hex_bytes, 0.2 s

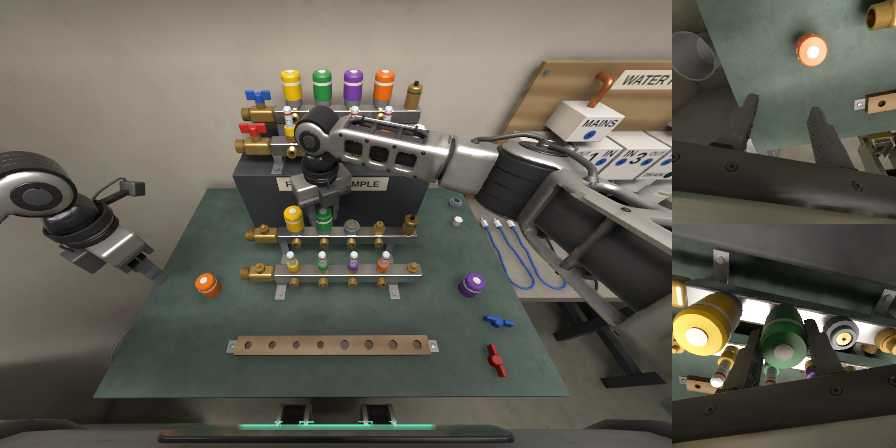R -30 388 346, 0 100 1, 90 0 43, 41. L -352 378 201, 0 100 0, 91 0 -42, 51. Base. Head 0 50. Camera 1331, 0 77 64, 100 0 0

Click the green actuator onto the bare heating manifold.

80080081A80080080089D800800800800800800893800800800800800
